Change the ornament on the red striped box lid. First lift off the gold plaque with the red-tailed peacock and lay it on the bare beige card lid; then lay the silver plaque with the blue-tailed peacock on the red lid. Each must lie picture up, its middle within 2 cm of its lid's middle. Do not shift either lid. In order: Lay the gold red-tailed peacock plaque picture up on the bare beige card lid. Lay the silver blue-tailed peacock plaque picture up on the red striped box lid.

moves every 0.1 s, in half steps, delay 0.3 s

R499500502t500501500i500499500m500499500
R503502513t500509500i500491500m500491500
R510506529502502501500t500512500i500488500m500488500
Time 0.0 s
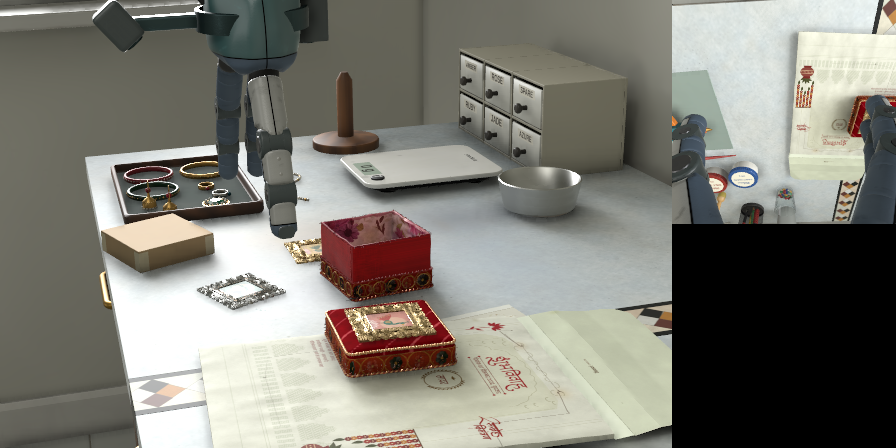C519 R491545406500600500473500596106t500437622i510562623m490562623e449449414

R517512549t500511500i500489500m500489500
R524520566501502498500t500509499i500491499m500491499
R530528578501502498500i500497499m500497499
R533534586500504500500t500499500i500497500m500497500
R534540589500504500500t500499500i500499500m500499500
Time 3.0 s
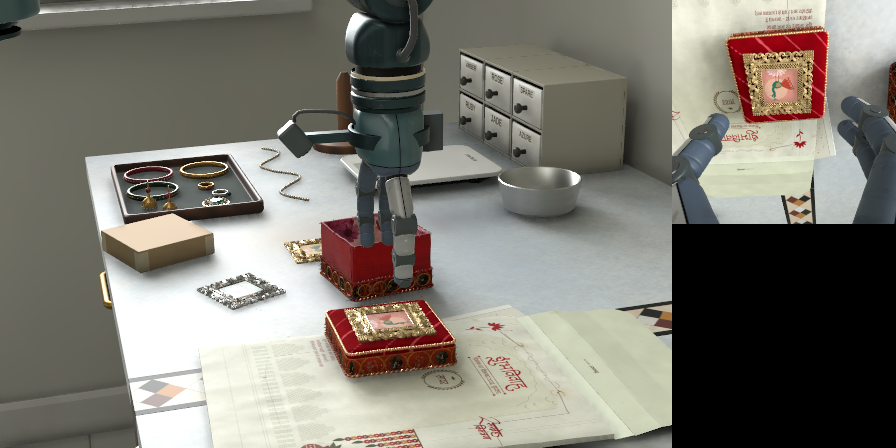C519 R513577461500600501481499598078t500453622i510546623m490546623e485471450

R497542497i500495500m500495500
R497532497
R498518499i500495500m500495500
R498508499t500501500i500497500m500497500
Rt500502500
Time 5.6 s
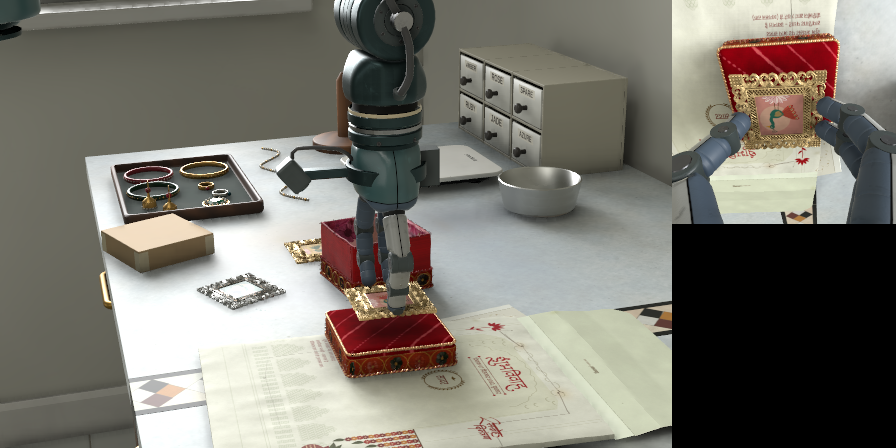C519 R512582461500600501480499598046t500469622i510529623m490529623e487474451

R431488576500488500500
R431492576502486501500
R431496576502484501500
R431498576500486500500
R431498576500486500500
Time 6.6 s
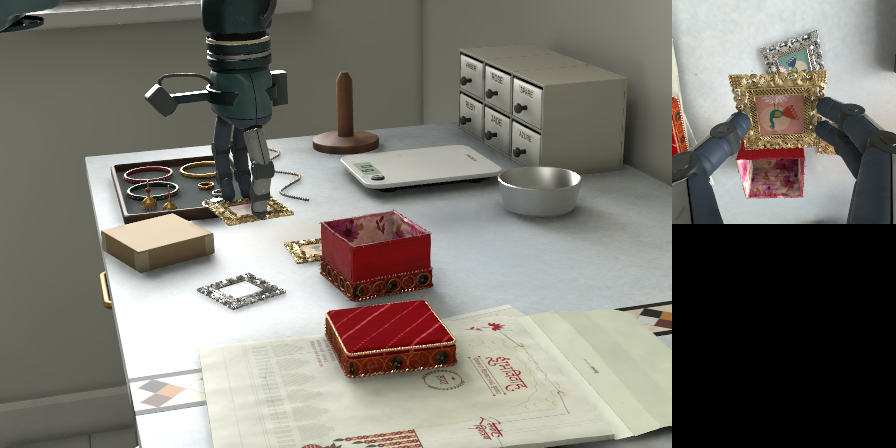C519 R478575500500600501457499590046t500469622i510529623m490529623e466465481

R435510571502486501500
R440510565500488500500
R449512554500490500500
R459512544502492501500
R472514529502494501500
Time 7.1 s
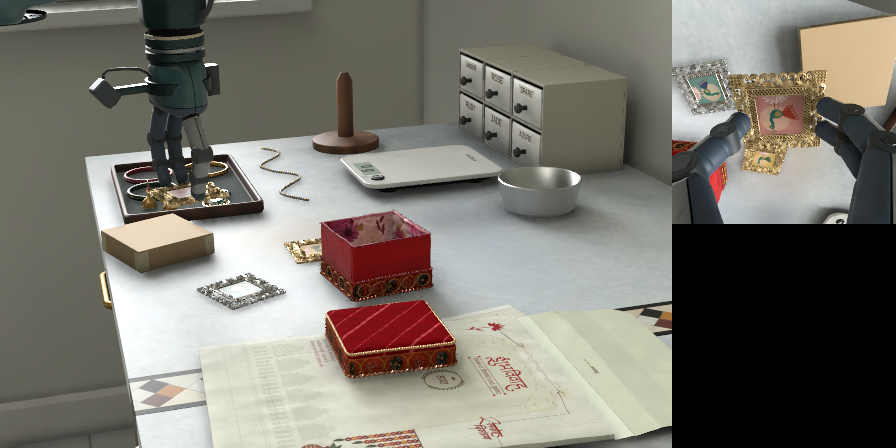C519 R460577520499600501445499584046t500469622i510529623m490529623e453467497

R482514516
R491506508501498498500
R497500500
hold
hold
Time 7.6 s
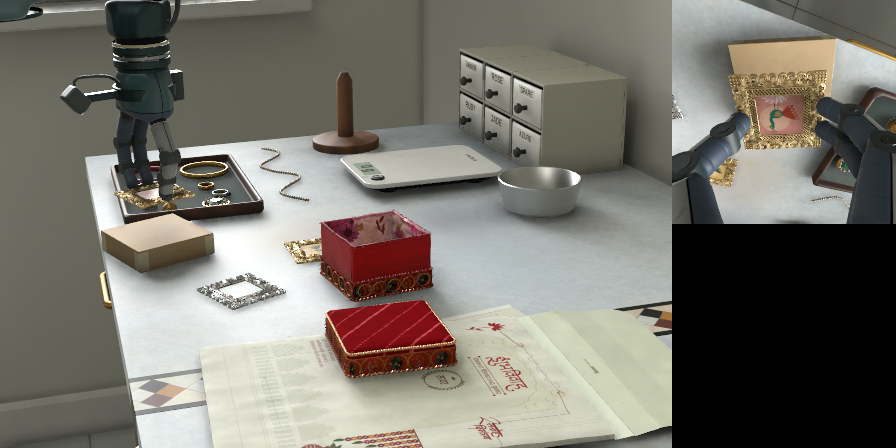C519 R451581531499600501440499580046t500469622i510529623m490529623e446472506

R500516497
R500532497
R498538499
R498536499
R500526497
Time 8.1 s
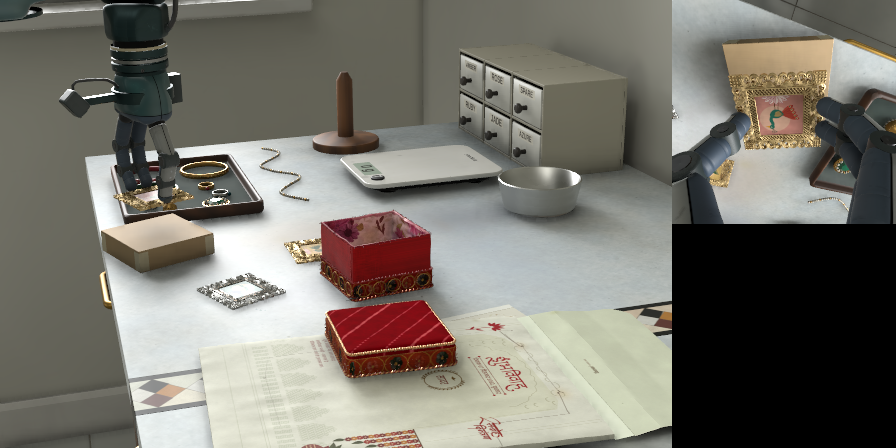C519 R450583531500600501440499580046t500469622i510529623m490529623e446473507

R500514497t500520495
Rt500515497i500489498m500489498
Rt500505499i500498499m500498499
Rt500498500i500504500m500504500
Rt500496500i500505500m500505500
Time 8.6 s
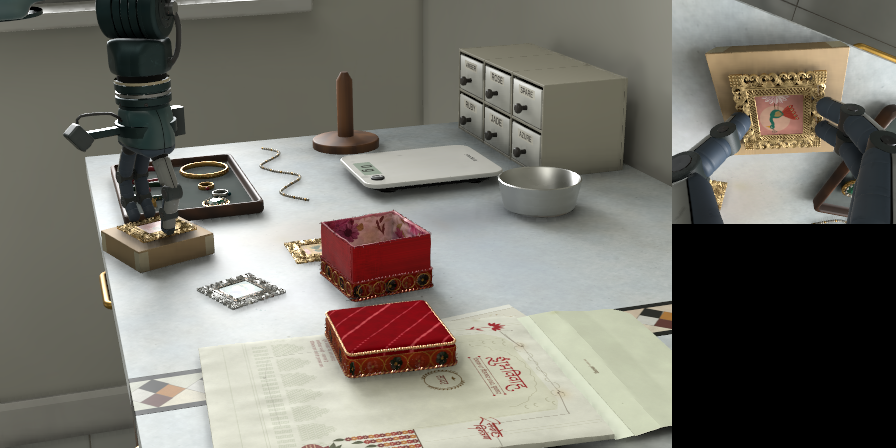C519 R451591531500600501440499580046t500469622i510529623m490529623e447480511

Ri500505500m500505500
Rt500497500i500503500m500503500
Rt500499500i500501500m500501500
hold
hold
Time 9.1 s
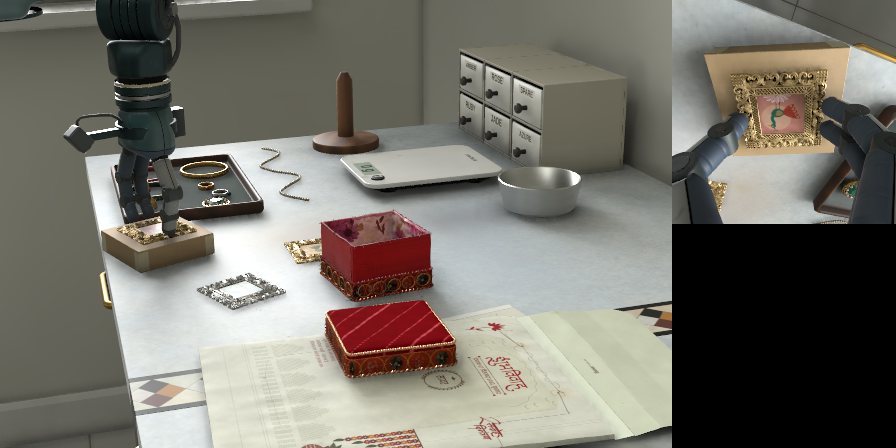C519 R450591531500600501440499580052t500466622i510533623m490533623e447480511

R499488494t500492500i500508500m500508500
R503476493t500488500i500512500m500512500
R512464482
R524458468500498500500
R540460450
R553468437500496500500
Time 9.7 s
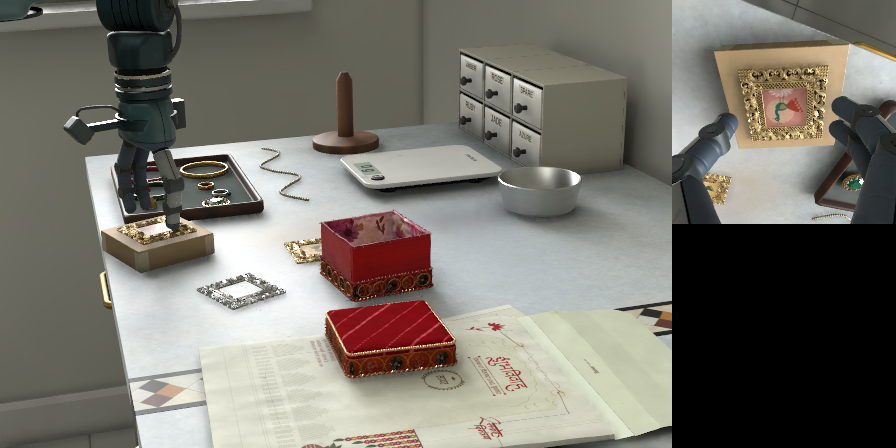C519 R451588531500600501440499580070t500457622i510542623m490542623e447478510

R558480428
R560490425500496500500
R558502428
R554514433500498500500
R544524446500498500500
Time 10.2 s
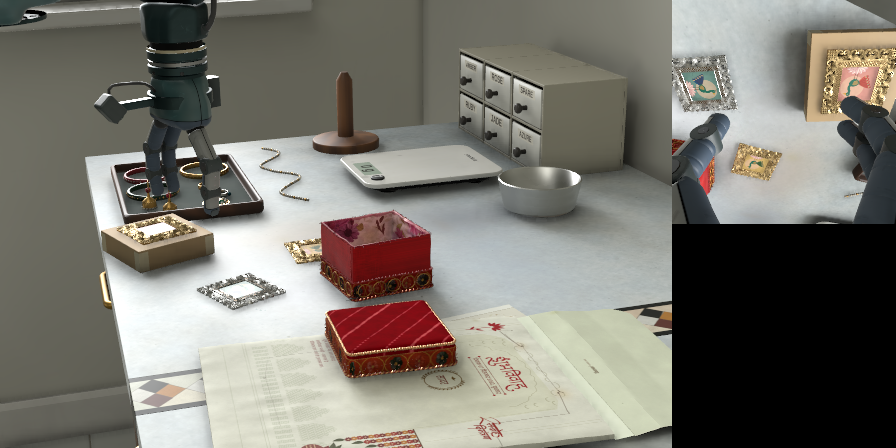C519 R464580515499600501438499578078t500454622i510545623m490545623e455469497

R533528460500496500500
R519528474
R508524486
R502514494
hold
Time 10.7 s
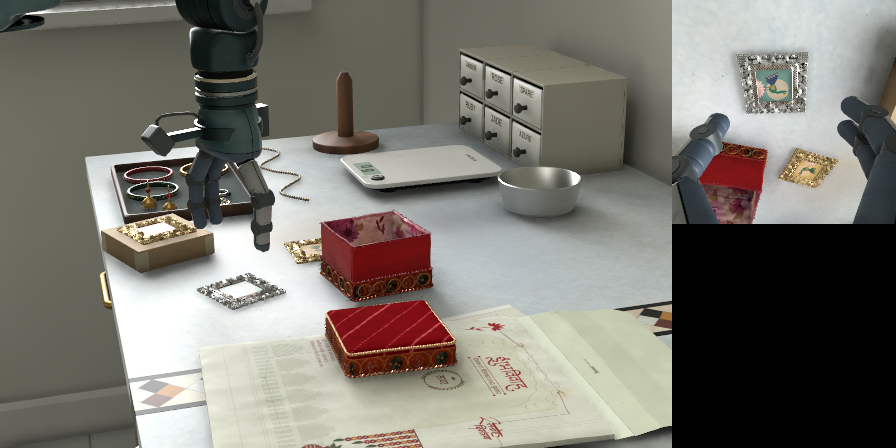C519 R476585501499600501435498576078t500454622i510545623m490546623e467472487

hold
hold
R497516497t500507500i500495500m500495500
R495532496500502500500
R497540495500504500500i500495500m500495500
R498538496500504500500t500502500i500495500m500495500
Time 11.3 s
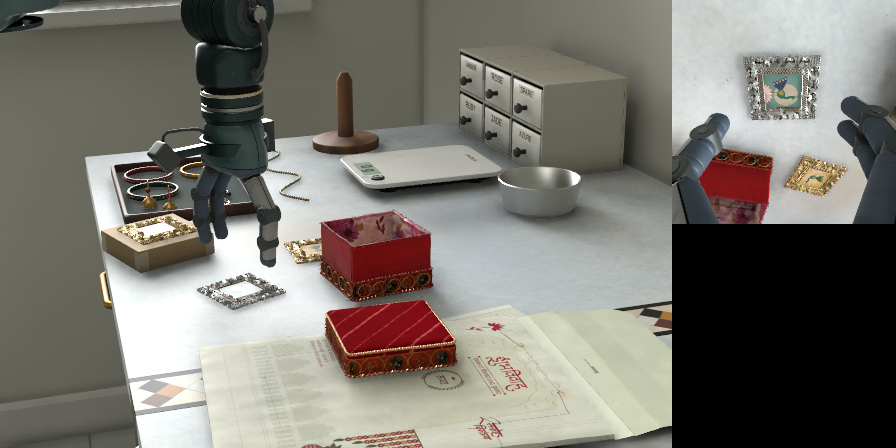C519 R477588500499600501435499576078t500454622i510545623m490546623e469475487

R500528497i500496500m500496500
R498514499
Rt500502500i500498500m500498500
R497500497t500501500i500498500m500498500
Rt500506500i500493500m500493500
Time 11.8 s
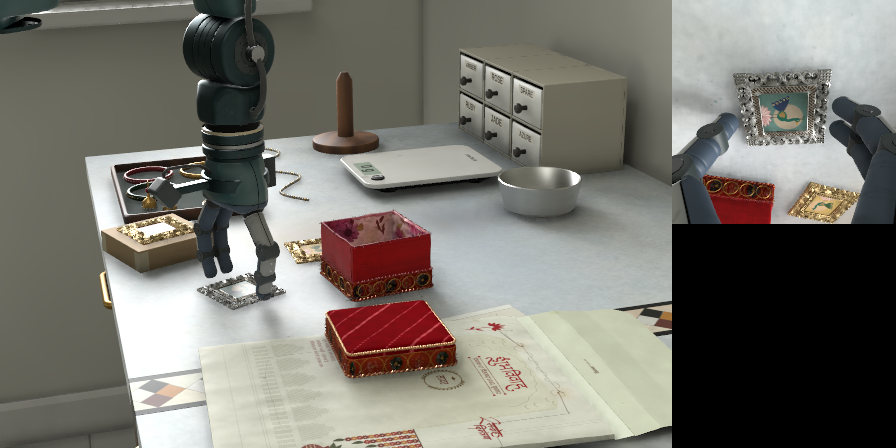C519 R477597500499600501437499578065t500460622i510539623m490539623e471484489

Ri500493500m500493500
Rt500503500i500488500m500488500
Rt500504500i500496500m500496500
Rt500507500i500495500m500495500
R500502497t500508499i500496499m500496499
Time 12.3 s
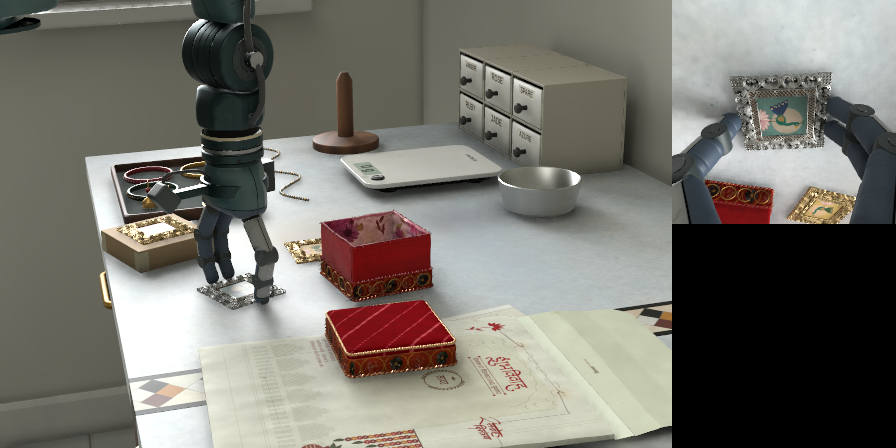C519 R477598500499600501437499578058t500462622i510535623m490535623e471485489

Rt500508499i500495499m500495499
Rt500507499
Rt500507499i500495499m500495499
Rt500508499i500494499m500494499
R498494499t500509499i500493499m500493499
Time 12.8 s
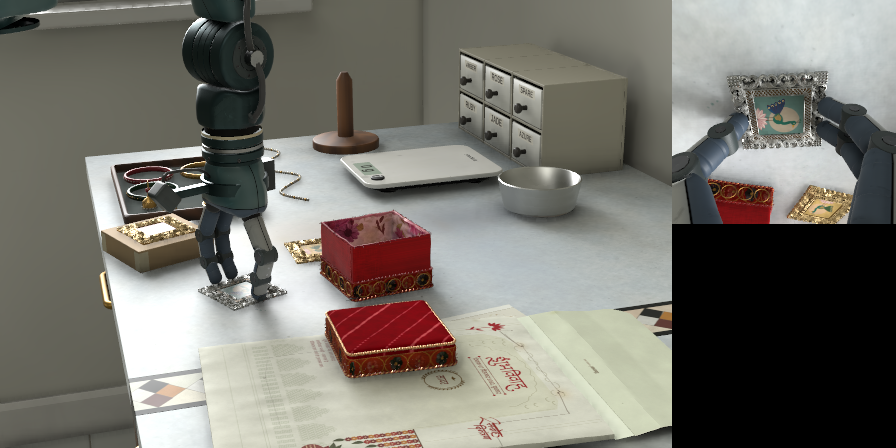C519 R477597500499600501437499578048t500467622i510530623m490530623e471484489

R498486499500502500500t500510499
R500468497500506500500t500511498i500492499m500492499
R499452494500508500500
R508436486500512500500t500513498i500490499m500490499
R520428475500514500500
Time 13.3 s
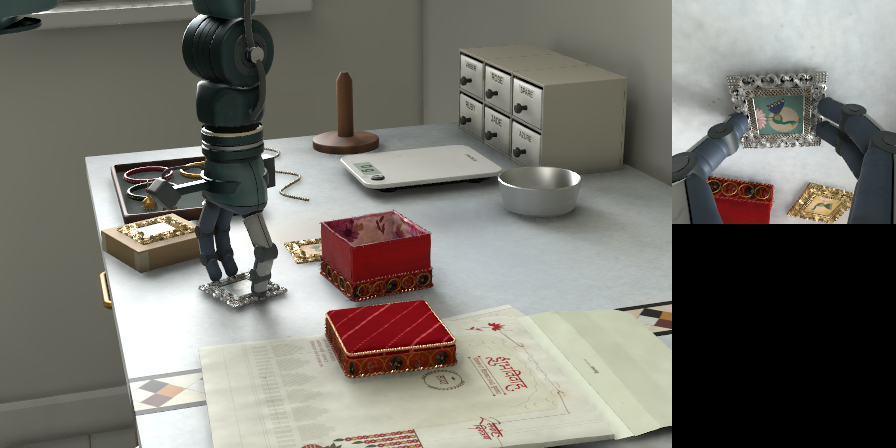C519 R477596500499600501437499578048t500467622i510530623m490530623e471483489

R536436455500518500500t500515497i500488498m500488498
R552448439500520500500
R561464431500520500500t500516496i500487497m500487497
R563476428500520500500
R563486428498520499500
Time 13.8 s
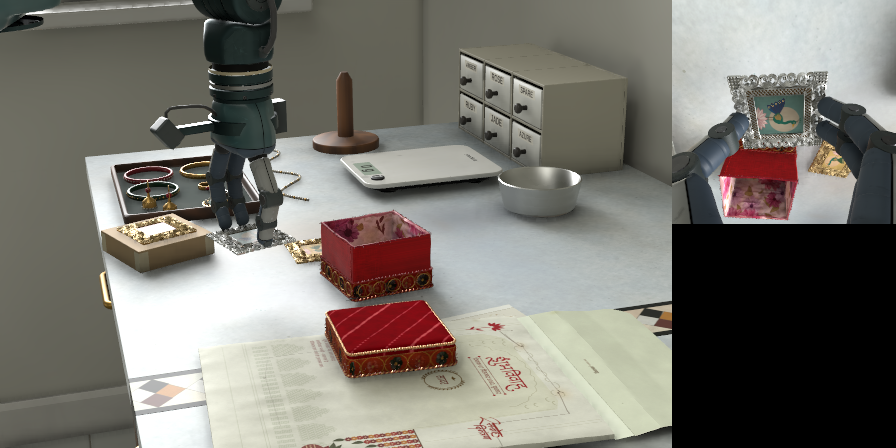C519 R481580495499600501447499585048t500468622i510530623m490530623e470469480

R562494427498520499500
R561502428500518500500
R560506432500518500500
R551510441498516499500
R541514453498514499500
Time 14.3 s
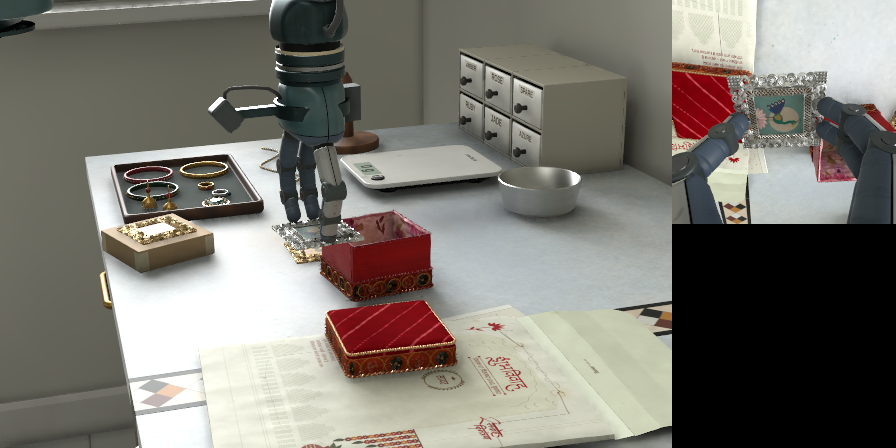C519 R498574476499600501464499593048t500467622i510530623m490530623e478466462

R527516470501512498500
R515516481501508498500
R506510489
hold
hold
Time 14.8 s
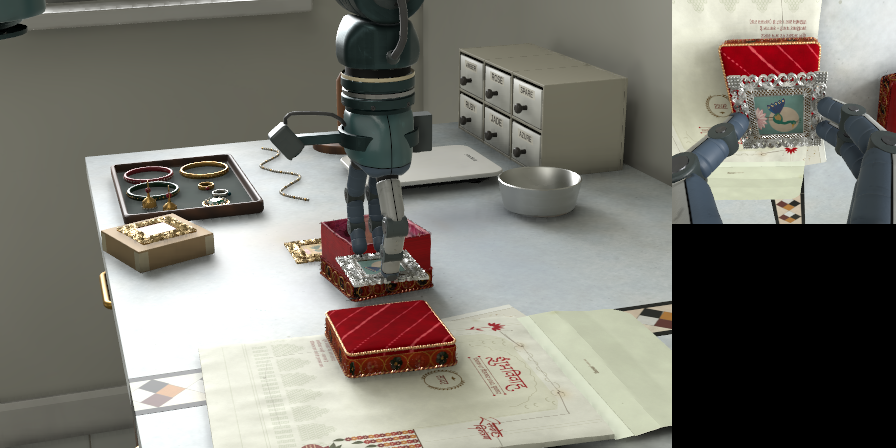C519 R511578462499600501478499597048t500467622i510530623m490530623e485470452

hold
hold
hold
R497498500
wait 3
R498516499
R500532497
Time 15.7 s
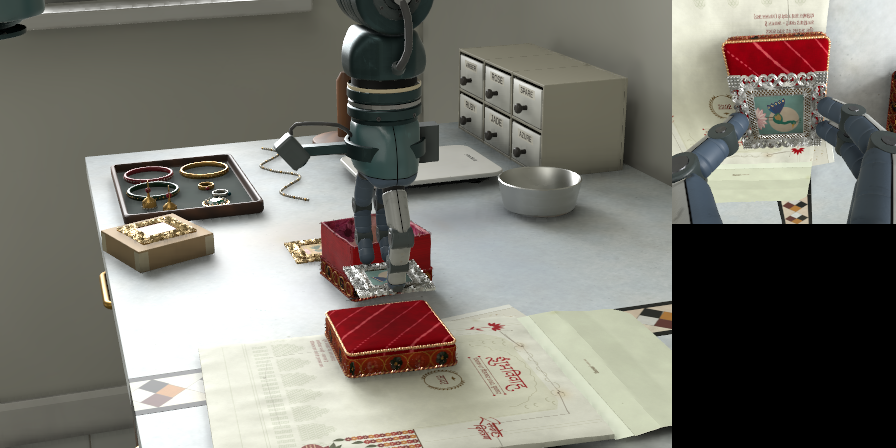C519 R512579461500600501479499598048t500467622i510530623m490530623e486472452

R500538497
R498538499
R498526499
R498512499t500516497
R498504499t500512498i500491498m500491498
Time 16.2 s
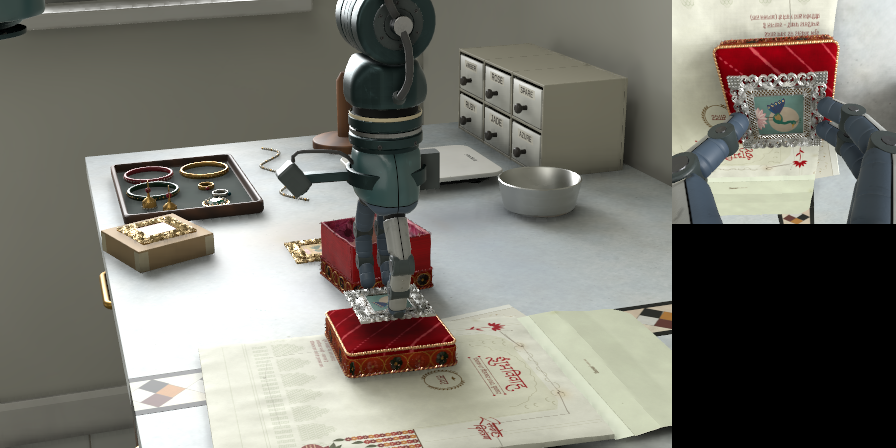C519 R512586461500600501479499598048t500467622i510530623m490530623e489476452

Rt500504500i500498500m500498500
Rt500499500i500503500m500503500
Rt500498500i500504500m500504500
Ri500505500m500505500
Ri500503500m500503500
Ri500501500m500501500
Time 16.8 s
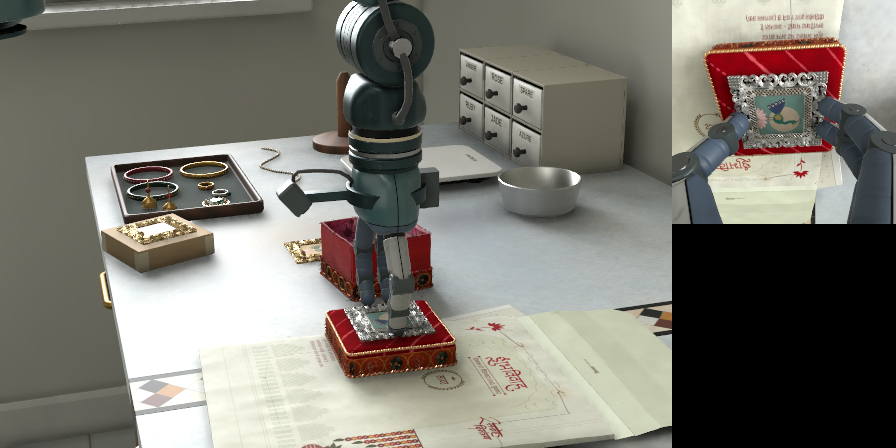C519 R512589461500600501479499598049t500468622i510530623m490530623e490479453

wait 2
R498488499t500491500i500508500m500508500
R497474497t500483500i500517500m500517500
R494456498t500481501i500520500m500520500
R490442497t500487500
R481426495t500492500
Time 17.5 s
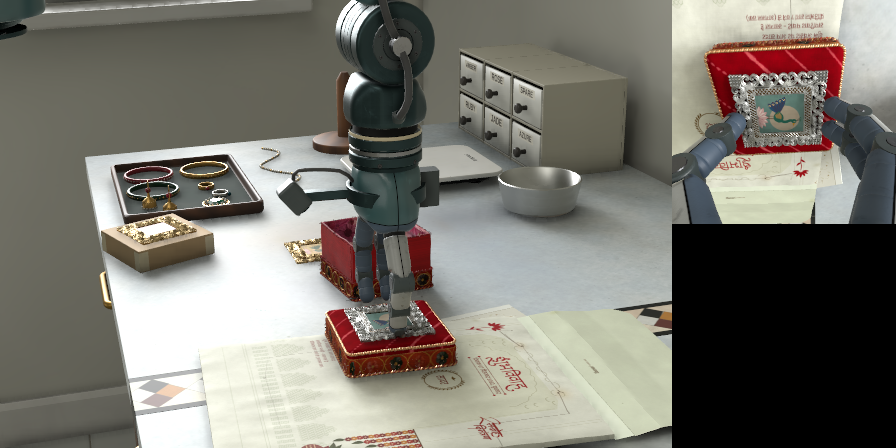C519 R512588461500600501479499598056t500464622i510535623m490535623e490478453

R471418495
R462426493
R458442492t500500499
R461460491t500501500
R468474492
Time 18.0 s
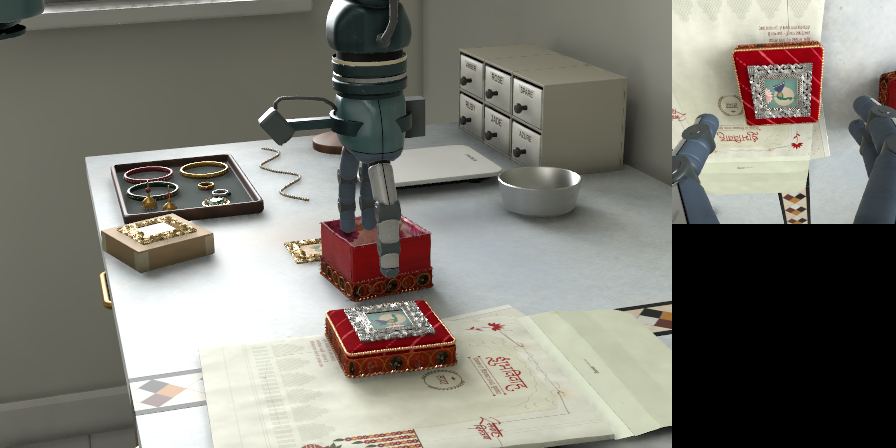C519 R509571461500600501479499598095t500445622i510554623m490554623e481465450

R481486495
hold
hold
hold
hold
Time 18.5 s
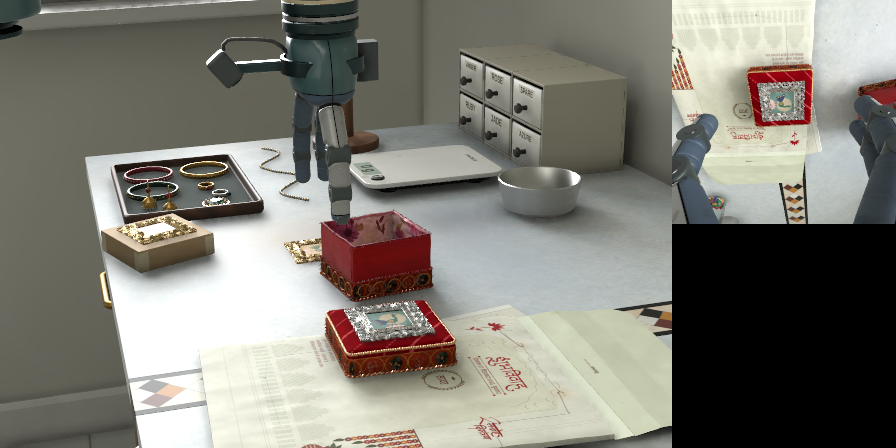C519 R500561459500600501479499598095t500445622i510554623m490554623e471456447

hold
hold
hold
hold
hold
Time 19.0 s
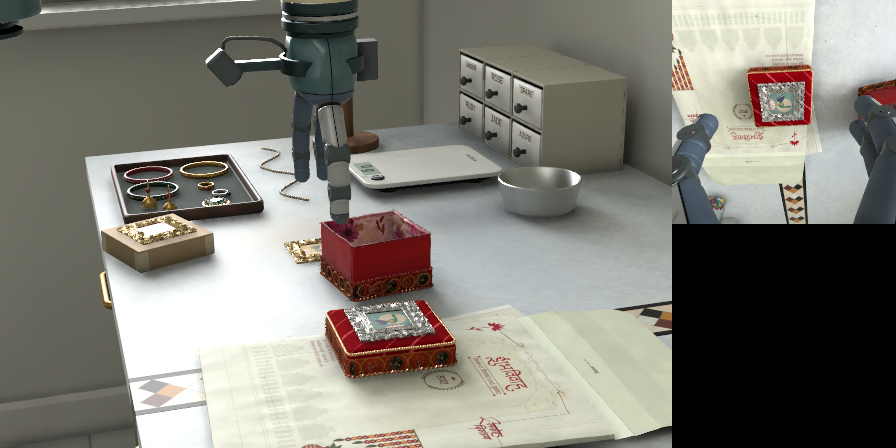C519 R500561459500600501479499598095t500445622i510554623m490554623e471456447

hold
hold
hold
hold
hold
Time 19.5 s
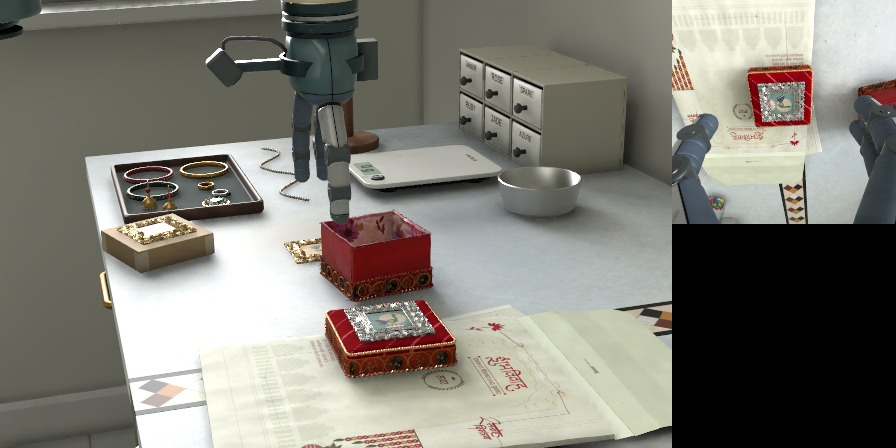C519 R500561459500600501479499598095t500445622i510554623m490554623e471456447

done
